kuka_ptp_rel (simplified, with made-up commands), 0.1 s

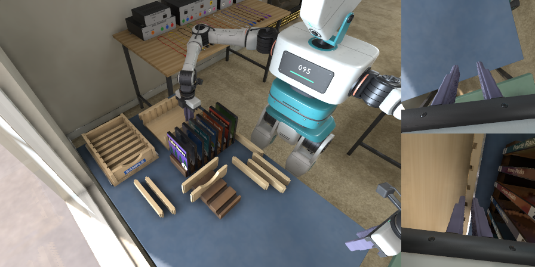R joints 79 66 -88 105 -96 83 -140, 435 -342 858, 1 1 -100, 2 100 1, 14. L joints 104 65 -94 78 -79 99 -89, 477 438 1008, -3 -13 -99, -98 22 0, 38. Torso joints 356. Base. Camera 917 279 1693, -43 -48 -77, -74 68 -1

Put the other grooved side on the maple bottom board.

R: PTP_REL {A1 -0.01, A2 0.05, A3 -0.01, A4 0.07, A5 -0.01, A6 -0.01, A7 0.03}
R: GRIP(0.0)
